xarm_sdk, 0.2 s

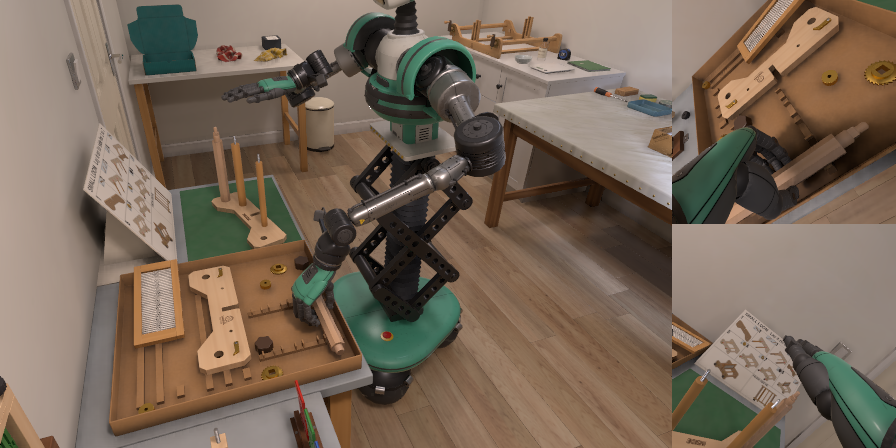R 456 8 297, 47 2 -88, 88 5 47, 29, tips 56 104 74, 27 143 97, 5 153 102, -18 145 98, -39 121 88. L 437 510 31, -30 0 -95, -95 -1 30, 26, tips 15 -26 124, 21 -66 126, 4 -67 125, -13 -65 123, -28 -65 110. Base. Camera 643 1254 750, -26 -80 -54, -95 31 0
right.set_servo_cartesian([455.8, 7.6, 296.7, 151.9, 0.0, 93.0])
right.set_gripper_position(259)
right.move_thumb(55.6, 103.9, 74.3)
right.move_index(27.1, 143.3, 97.3)
right.move_middle(4.7, 153.0, 102.4)
right.move_ring(-17.9, 144.5, 97.6)
right.move_little(-39.3, 120.9, 87.9)
left.set_servo_cartesian([437.1, 510.5, 31.1, 162.4, 0.0, -89.2])
left.set_gripper_position(226)
left.move_thumb(15.1, -25.7, 124.0)
left.move_index(21.2, -65.9, 125.5)
left.move_middle(4.1, -66.5, 125.1)
left.move_ring(-12.7, -65.0, 122.5)
left.move_little(-27.7, -64.6, 109.7)
base.move(0.0, 0.0, 0.0)

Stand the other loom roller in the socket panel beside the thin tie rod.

right.set_servo_cartesian([455.8, 7.5, 296.7, 151.9, 0.0, 93.0])
right.move_thumb(56.0, 104.1, 74.4)
right.move_index(27.1, 143.3, 97.2)
right.move_ring(-17.7, 144.4, 97.5)
right.move_little(-40.3, 122.8, 85.2)
left.set_servo_cartesian([436.8, 510.4, 30.9, 162.3, 0.0, -89.2])
left.set_gripper_position(84)
left.move_thumb(17.0, -51.0, 116.2)
left.move_index(20.2, -52.9, 121.5)
left.move_middle(4.1, -59.4, 123.0)
left.move_ring(-12.7, -59.8, 120.4)
left.move_little(-27.7, -62.3, 108.7)
base.move(-0.1, 0.0, 0.0)
